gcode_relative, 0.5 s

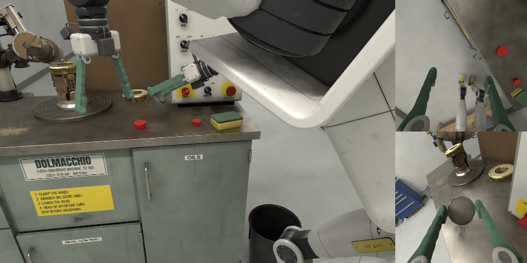R 626 -44 932, 79 41 -45, 32 -91 -27, 74. L 562 199 980, 0 0 -100, 0 -100 0, 124. Camera -11 563 1205, 55 -71 -44, -79 -61 -1

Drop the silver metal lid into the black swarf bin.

T1 G91 G1 X-90.1 Y-70.0 Z17.6 A5.8 B-6.4 C12.0 S59.7
T2 G91 G1 X0.0 Y0.1 Z0.0
